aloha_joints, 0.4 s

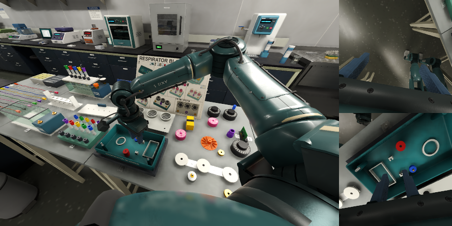R joints 104 20 -109 103 -80 73 141, 414 -37 94, 1 1 -100, 88 47 1, 31. L joints -7 115 18 103 116 -94 20, 373 424 265, 0 0 -100, 0 -100 0, 110. Torso joints 389. Base. Head -26 41. Camera 105 -37 475, 68 -33 -66, -43 -90 0
[-0.123, 1.999, 0.317, 1.805, 2.028, -1.635, 0.343, 1.00, 1.823, 0.356, -1.900, 1.804, -1.393, 1.281, 2.465, 0.28, 0.389, 0.000, 0.000, 0.000, -0.449, 0.720]

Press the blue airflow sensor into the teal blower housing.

[-0.123, 1.998, 0.316, 1.808, 2.025, -1.633, 0.345, 1.00, 1.867, 0.669, -1.967, 1.939, -1.428, 1.291, 2.259, 0.28, 0.390, 0.000, 0.000, 0.000, -0.448, 0.720]
